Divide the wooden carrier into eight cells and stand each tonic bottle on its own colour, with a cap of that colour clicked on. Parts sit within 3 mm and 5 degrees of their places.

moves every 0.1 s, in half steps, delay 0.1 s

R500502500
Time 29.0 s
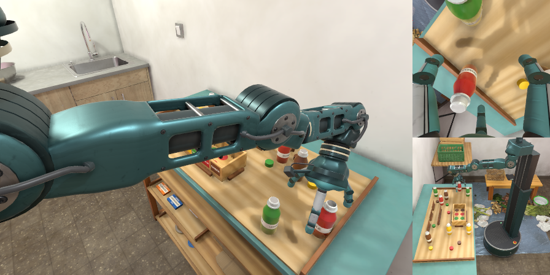C535 R567625339500600500552500586148t500416653i573542653m427542653e520548324

R500498500
R500486500e500484500
R500470500e500474500
R500460500e500452500
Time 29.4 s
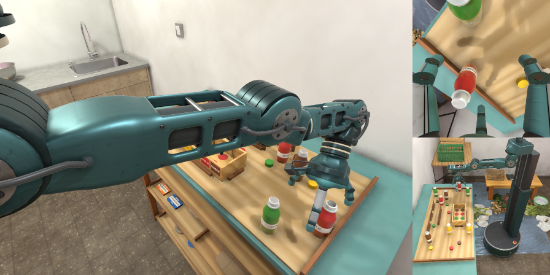C535 R567622339500600500552500586148t500416653i573542653m427542653e520546324

R500452500e505432503
R500456500e504438501
R500468500e500462500
R500470500e500468500
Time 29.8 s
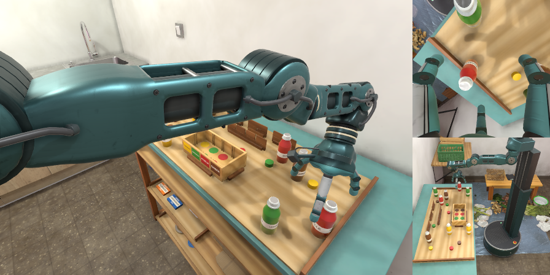C535 R567611339500600500552500586148t500416653i573542653m427542653e521533324

R500470500e500466500
R500470500e500468500
R499468498e500464500
R500464500e500460500
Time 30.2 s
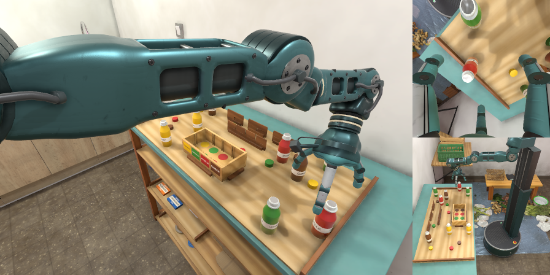C535 R567605339500600500552500586148t500416653i573542653m427542653e521528324

R500466500e500464500
R498472501e498476499
R500480500e495492497
hold
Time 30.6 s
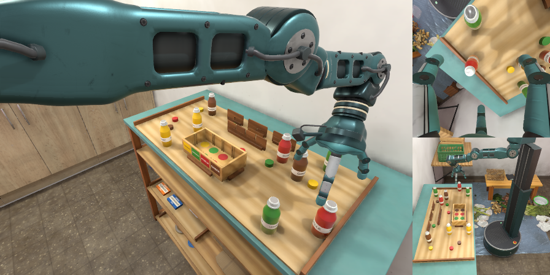C535 R567597339500600500552500586148t500416653i573542653m427542653e520520324

hold
hold
hold
hold
hold
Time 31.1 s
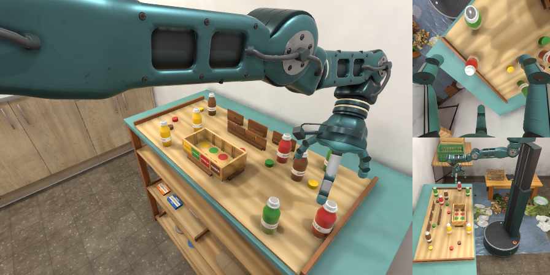C535 R567597339500600500552500586148t500416653i573542653m427542653e520521324

R502502506502496499500
R502504516504488499500
R502508531508476498500e491520513
R502512545510464499500e481534513
R500514556512452499500e476542517
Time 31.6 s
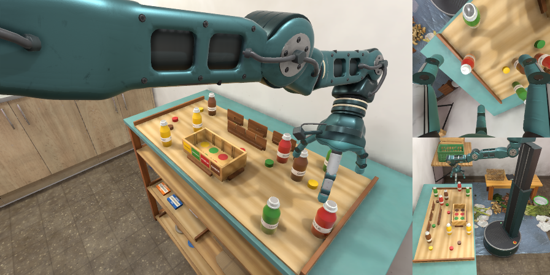C535 R567598343501600503543497590148t500416653i573542653m427542653e519523325

R498512561512444497500e472544518
R492506562511436495500e466552521
R483506560509430495500
R477504554505428495500
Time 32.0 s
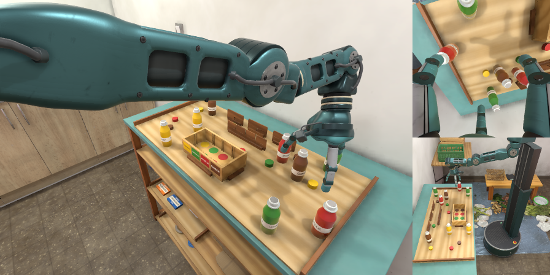C535 R567600356499599512503488599148t500416653i573542653m427542653e513533329

R473502545498428494500
R470500535495432495500
R472496526492436494500
R474494517490444492500
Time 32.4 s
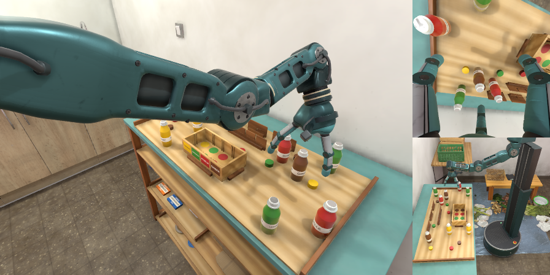C535 R561600366496599510451489586148t500416653i573542653m427542653e504545332

R475494509490454492500
R481494505490464494500
R488496501493474496500
R494498502498486499500
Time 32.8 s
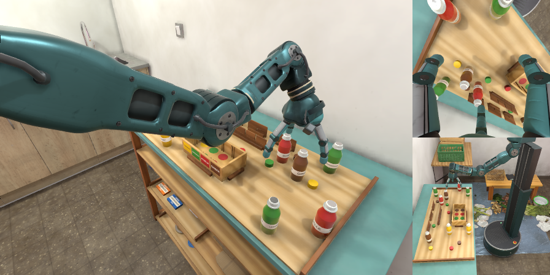C535 R556598368499600502423498564148t500416653i573542653m427542653e497553333

hold
R500502500500500500500
hold
R500502500
hold
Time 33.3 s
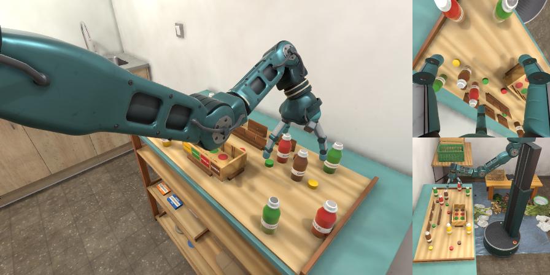C535 R555597368500600500419500559148t500416653i573542653m427542653e495555333

hold
R495504503500494500500t500506500i495497500m505497500
R489508511500484500500t500512500i490494500m510494500
R476516525500468500500i490494500m510494500
R461524539500452500500t500509500i491495500m509495500
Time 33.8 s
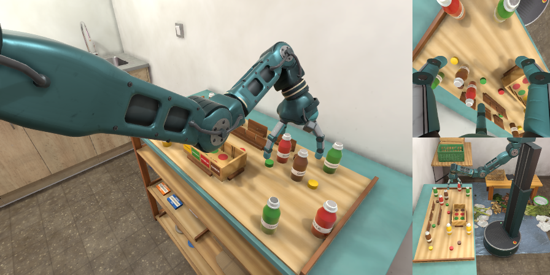C535 R553598370500600500414500552135t500424653i565538653m435538653e494556332

R446528552500450500500t500506500i491495500m509495500
R436532561500458500500t500505500i491495500m509495500
R431534566500458500500t500505500i491495500m509495500
R431536566500448500500t500507500i491495500m509495500
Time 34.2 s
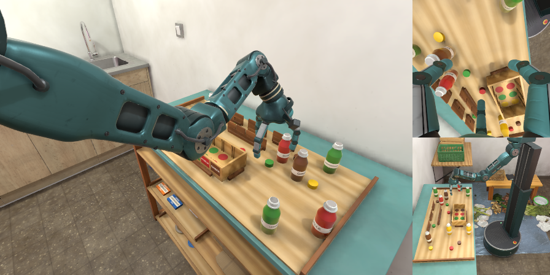C535 R541604382500600500402500519113t500433653i555532653m445532653e486561334

R431536566500442500500t500508500i490495500m510495500
R431536566502442499500t500508500i490494500m510494500
R431536566502440501500t500508500i490494500m510494500
R431536566502440501500t500508500i490494500m510494500
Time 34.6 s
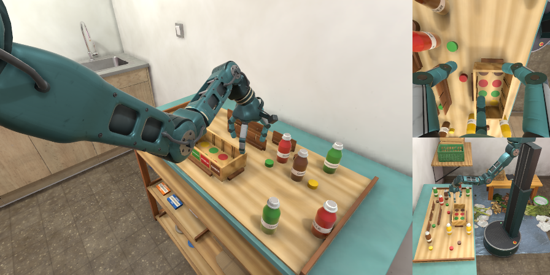C535 R526612396500600499403500476090t500442653i544525653m456525653e477565336

R435534565502444499500t500508500i490494500m510494500
R439532560500448500500t500508500i489494500m511494500
R451526548500458500500t500511500i489494500m511494500
R467518532502472501500t500512500i489493500m511493500
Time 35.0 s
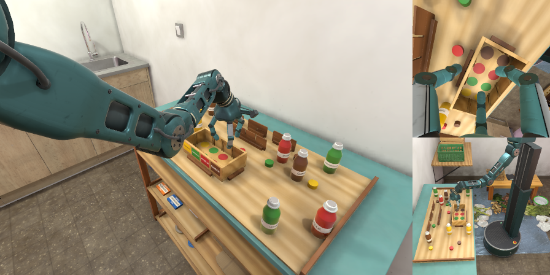C535 R512619410500600499421499438066t500452653i532519653m468519653e472565339

R484510517502486501500t500512500i489493500m511493500
Rt500513499i490494499m510494499
Rt500513499i494497499m506497499
R501502498500500500500t500513500i496498500m504498500
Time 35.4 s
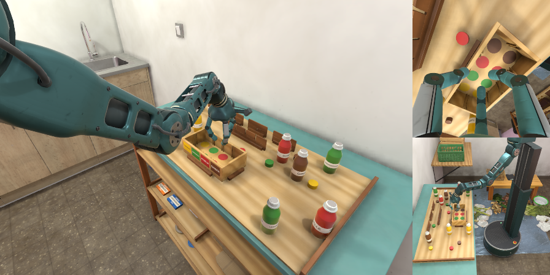C535 R508620413500600500428500431036t500467653i520511653m480511653e470564340

Ri499500500m501500500
Rt500511495i482490491m518490491
Rt500502500i499499500m501499500
Rt500507497i492496496m508496496
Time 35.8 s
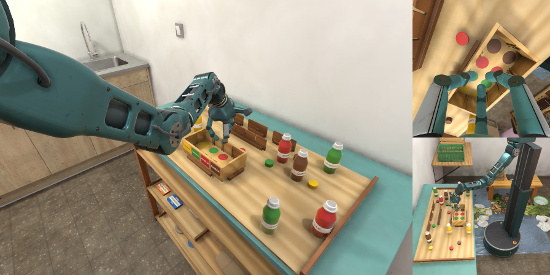C535 R508620413500600499428500431014t500481650i511506649m489506649e470564340

R500504500t500517492i483490488m517490488
Rt500498501i504502502m496502502
Rt500494504i510506505m490506505
hold
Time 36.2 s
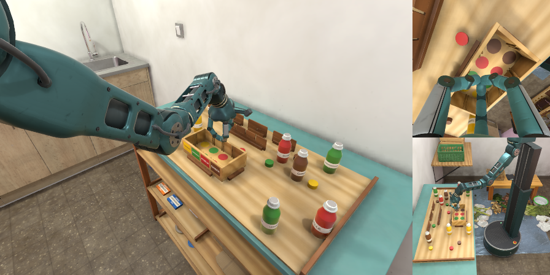C535 R508621413500600499428500431005t500487649i508505648m492505648e470564340

hold
B501500500
B510500497
B525500493
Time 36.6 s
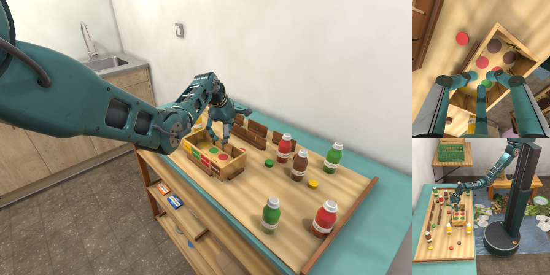C535 R509620413500600500428500431023t500480653i517510652m483510652e470564340

B539500489
B549499486
B555499484
B555499485
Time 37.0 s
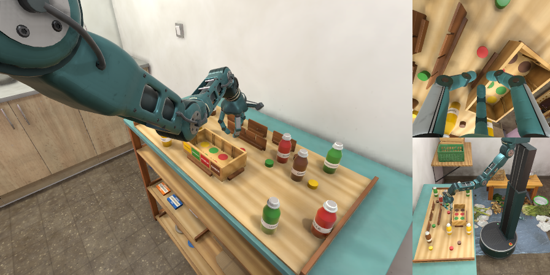C535 R523620426500600500425500434023t500480653i517510652m483510652e480564352

B547499488
B535500491
B520500496
hold
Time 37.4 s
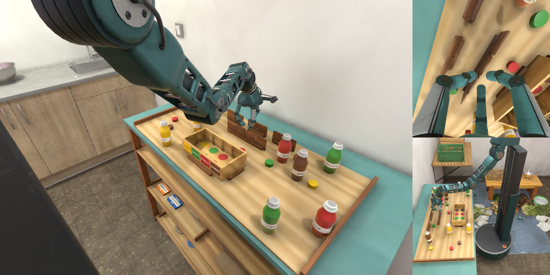C535 R538622442500600498423499436023t500480653i517510652m483510652e495565367

hold
hold
hold
hold
